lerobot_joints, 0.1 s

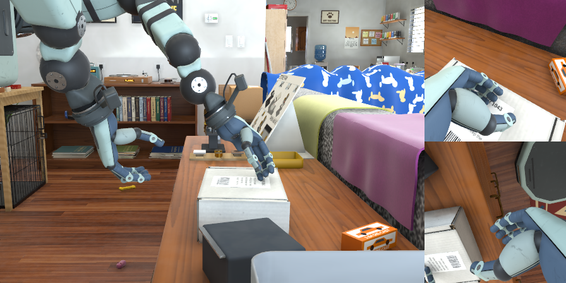R joints 117 39 38 137 23 30 144, 426 -107 853, 82 46 -34, -40 3 -92, 50, tips 13 8 104, 17 71 105, 3 71 105, -11 71 103. L joints 102 -2 45 75 39 15 63, 628 -20 816, 33 -62 -71, -59 -73 35, 30, tips 13 -18 104, 18 -60 105, 4 -60 105, -13 -67 104. Torso joints 688. Base. Camera 522 -810 1018, 1 98 -19, 100 -1 0
{"right_j1.pos": 117.0, "right_j2.pos": 39.1, "right_j3.pos": 38.2, "right_j4.pos": 136.9, "right_j5.pos": 22.8, "right_j6.pos": 29.9, "right_j7.pos": 144.2, "right_grip.pos": 62, "right_thumb_x.pos": 12.6, "right_thumb_y.pos": 8.2, "right_thumb_z.pos": 104.2, "right_index_x.pos": 17.4, "right_index_y.pos": 70.8, "right_index_z.pos": 105.5, "right_middle_x.pos": 3.3, "right_middle_y.pos": 70.5, "right_middle_z.pos": 104.9, "right_ring_x.pos": -10.9, "right_ring_y.pos": 70.5, "right_ring_z.pos": 102.6, "left_j1.pos": 102.1, "left_j2.pos": -2.4, "left_j3.pos": 44.8, "left_j4.pos": 74.8, "left_j5.pos": 38.5, "left_j6.pos": 15.2, "left_j7.pos": 62.7, "left_grip.pos": 37, "left_thumb_x.pos": 12.7, "left_thumb_y.pos": -18.2, "left_thumb_z.pos": 104.2, "left_index_x.pos": 17.6, "left_index_y.pos": -60.3, "left_index_z.pos": 105.1, "left_middle_x.pos": 3.5, "left_middle_y.pos": -60.5, "left_middle_z.pos": 104.9, "left_ring_x.pos": -12.6, "left_ring_y.pos": -67.0, "left_ring_z.pos": 103.6, "t1.pos": 688.0, "forward.pos": 0.0, "left.pos": 0.0, "turn_left.pos": 0.0}

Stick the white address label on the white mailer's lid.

{"right_j1.pos": 117.0, "right_j2.pos": 39.3, "right_j3.pos": 38.1, "right_j4.pos": 136.9, "right_j5.pos": 22.7, "right_j6.pos": 29.8, "right_j7.pos": 143.9, "right_grip.pos": 62, "right_thumb_x.pos": 12.7, "right_thumb_y.pos": 8.0, "right_thumb_z.pos": 104.2, "right_index_x.pos": 17.3, "right_index_y.pos": 71.0, "right_index_z.pos": 105.5, "right_middle_x.pos": 3.4, "right_middle_y.pos": 70.7, "right_middle_z.pos": 104.9, "right_ring_x.pos": -10.8, "right_ring_y.pos": 70.7, "right_ring_z.pos": 102.6, "left_j1.pos": 101.9, "left_j2.pos": 0.7, "left_j3.pos": 43.3, "left_j4.pos": 76.9, "left_j5.pos": 36.0, "left_j6.pos": 16.4, "left_j7.pos": 61.3, "left_grip.pos": 36, "left_thumb_x.pos": 12.8, "left_thumb_y.pos": -18.4, "left_thumb_z.pos": 104.3, "left_index_x.pos": 17.5, "left_index_y.pos": -60.7, "left_index_z.pos": 105.4, "left_middle_x.pos": 3.5, "left_middle_y.pos": -60.3, "left_middle_z.pos": 105.0, "left_ring_x.pos": -13.3, "left_ring_y.pos": -69.4, "left_ring_z.pos": 104.1, "t1.pos": 688.0, "forward.pos": 0.1, "left.pos": 0.2, "turn_left.pos": 0.0}
